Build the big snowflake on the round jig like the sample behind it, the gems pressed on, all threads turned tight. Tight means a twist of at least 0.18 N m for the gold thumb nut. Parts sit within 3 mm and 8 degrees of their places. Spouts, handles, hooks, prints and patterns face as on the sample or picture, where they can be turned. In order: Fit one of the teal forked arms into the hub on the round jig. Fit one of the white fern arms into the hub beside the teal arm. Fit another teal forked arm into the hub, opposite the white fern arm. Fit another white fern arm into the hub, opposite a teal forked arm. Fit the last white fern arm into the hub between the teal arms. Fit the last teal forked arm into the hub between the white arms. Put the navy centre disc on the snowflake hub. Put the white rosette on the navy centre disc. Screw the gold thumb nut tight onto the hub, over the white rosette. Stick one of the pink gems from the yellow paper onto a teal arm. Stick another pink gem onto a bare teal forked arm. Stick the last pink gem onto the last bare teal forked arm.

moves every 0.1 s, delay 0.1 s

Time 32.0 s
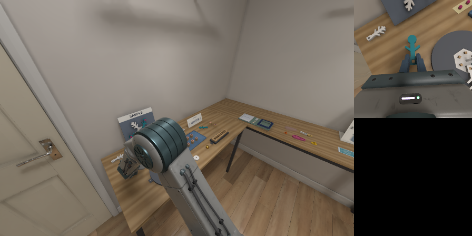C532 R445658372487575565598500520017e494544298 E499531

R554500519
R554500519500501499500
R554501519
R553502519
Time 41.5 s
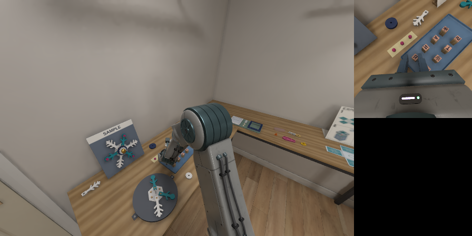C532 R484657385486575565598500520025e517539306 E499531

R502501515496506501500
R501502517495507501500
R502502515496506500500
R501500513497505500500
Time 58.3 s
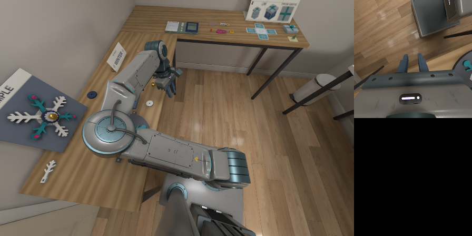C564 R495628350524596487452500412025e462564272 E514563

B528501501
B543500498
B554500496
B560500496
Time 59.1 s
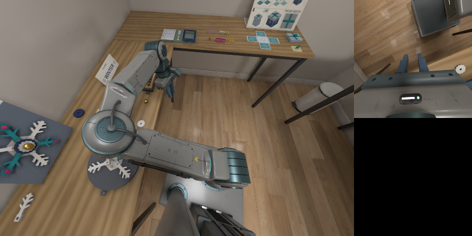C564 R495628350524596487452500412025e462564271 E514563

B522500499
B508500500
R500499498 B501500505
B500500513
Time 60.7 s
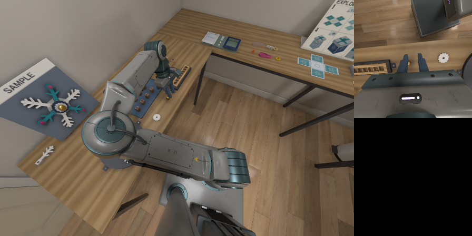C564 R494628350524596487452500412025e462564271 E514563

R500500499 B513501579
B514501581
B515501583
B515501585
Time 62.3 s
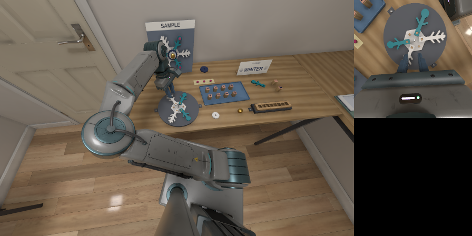C564 R494628350524596487452500412025e462564271 E514563

B512501569
B511501564
B510501559
B509501555
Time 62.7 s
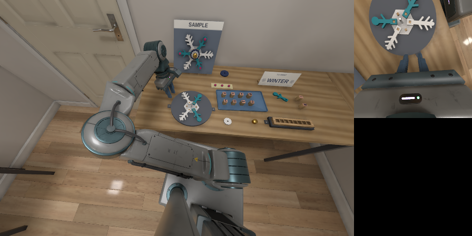C564 R494628350524596487452500412025e462564271 E514563

B508501549
R501499500 B507501544
B506501538
B505501532
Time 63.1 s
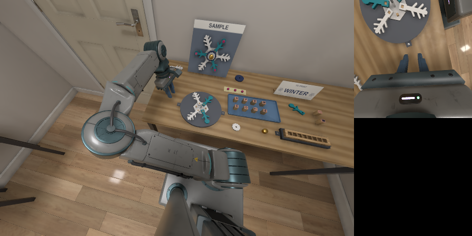C564 R494628350524596487452500412025e462564271 E514563

B504501526
B503501519
R501500500 B502501513
B501501507
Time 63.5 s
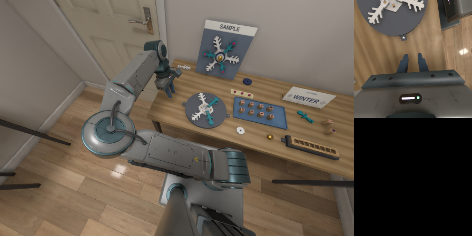C564 R494628350524596487452500412025e462564271 E514563

R501500501
hold
hold
hold
R501500504500495500511 B500500500
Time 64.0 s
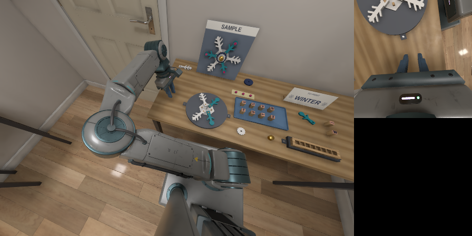C564 R495628350524596487452500412025e462564272 E514563

R503500509500490500500
R504501512500486500500
R504501514500484501500
R504501515500483501500
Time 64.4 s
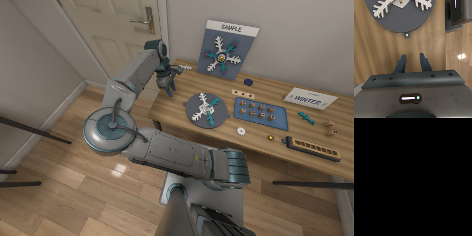C564 R496628353525596490463500407036e463563273 E514563

R505501517500481501500
R505501518500480500500
R505501518500480500500
R505501517500481500500
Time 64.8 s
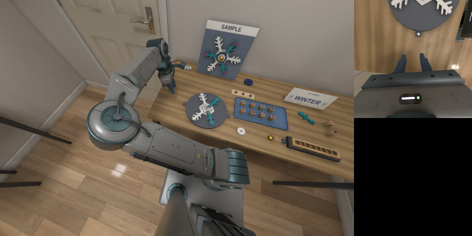C564 R498629361526596497493499400036e466560277 E514563

R504501516500481501500
R504501517500481501500
R504501518500480500500
R504501518500480500500
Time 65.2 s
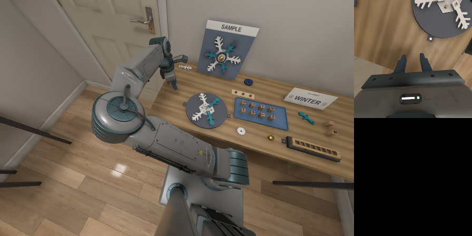C564 R499629368525597504521498402036e469557281 E514563

R504502517500481501500
R505501517500481501500
R504501517500481500500
R503501517500480500500
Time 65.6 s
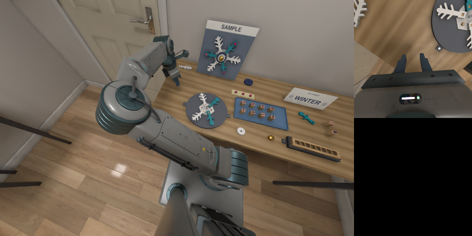C564 R501630375522597510548498412036e473553285 E514563

R504501517500480501500
R504501517500481501500
R504501517500481501500
R504501516500481501500
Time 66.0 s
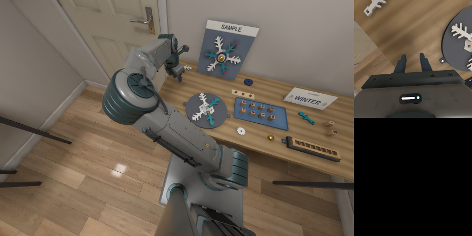C564 R502630382518597515570498429036e478550290 E514563

R504501516501480501500
R504501516500480500500
R503501517500481500500
R504501517500481500500
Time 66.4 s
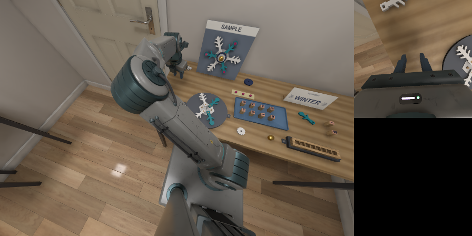C564 R504631388513597519586499449036e482547294 E514563

R504501516500481501500
R503501516500480500500
R503501516500480500500
R503501516500481500500
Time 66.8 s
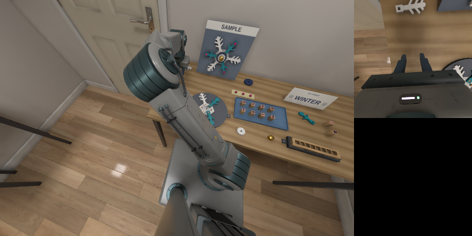C564 R505632396506597522598499478036e490545302 E514563

R504501516499481500500
R504501516499481500500
R504501516500480500500
R504501515500480500500
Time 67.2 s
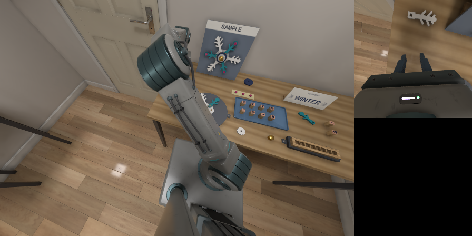C564 R507632403500598521600499506036e496545309 E514563

R504501516500481500500
R504502516499481500500
R504501516499481500500
R503501515500481500500
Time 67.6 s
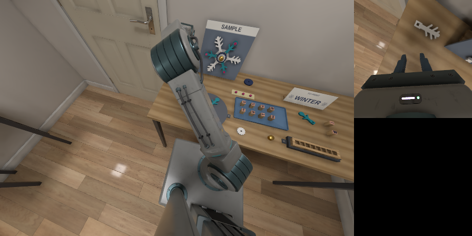C564 R508633409494598519594499534036e503547316 E514563

R503501515500481500500
R504502515500480500500
R504502515500480500500
R504501515499481500500
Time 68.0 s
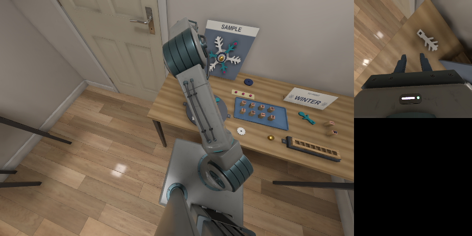C564 R510634416489598517581499559036e508550323 E514563

R504501515499481500500
R504501515500481500500
R504502515500481500500
R504501515499480500500
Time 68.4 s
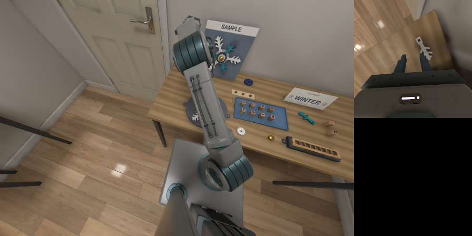C564 R511634422485598512561500579036e514556330 E514563

R505502515499480500500
R505504514500481500500
R504508513500483500500
R502515510500487500500
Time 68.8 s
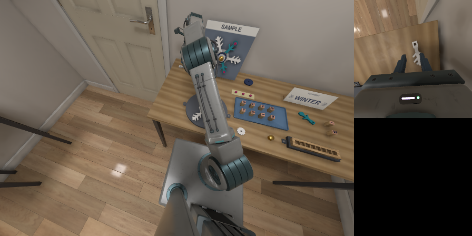C564 R513635428482598506536501593036e520565338 E514563

R501518506500493500500
R500513503500497500500
hold
hold
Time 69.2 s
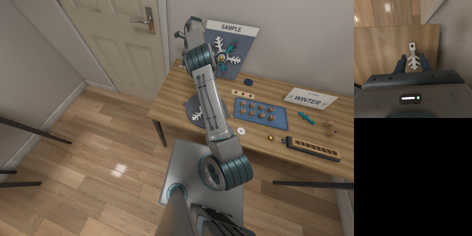C564 R513641431482598504527501596036e522570341 E514563

hold
hold
hold
R496507500
R492515501
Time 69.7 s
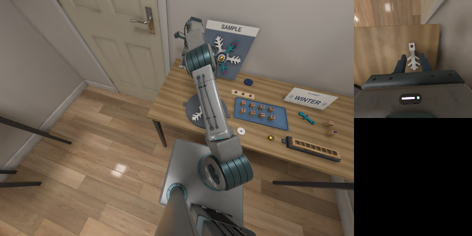C564 R513641431481598504527501596036e522569341 E514563

R490519501
R492518501500499501500
R495515501
R497512501
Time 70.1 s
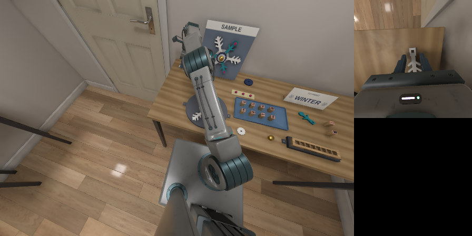C564 R510649431481598504526501596036e520574342 E514563

R498506500
hold
R500501500500500500464
hold
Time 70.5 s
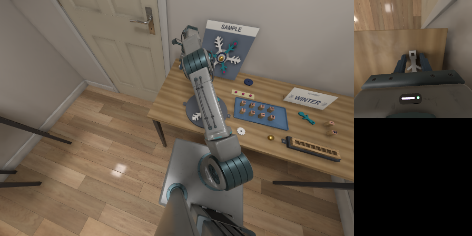C564 R509651431481598504526501596036e520574343 E514563

R500501500
hold
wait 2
R500490500
R501477499
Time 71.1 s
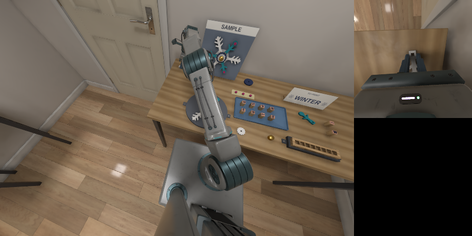C564 R509651431481598504526501596017e520574342 E514563

R503463494
R507459486
R514470471500501500500
R521486457
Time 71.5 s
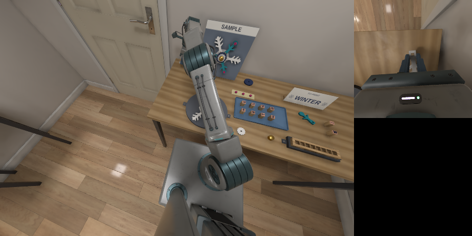C564 R511636427481598505527501596017e519561336 E514563

R523497449499502500500
R524499448
R524500449
R524500449500501500500
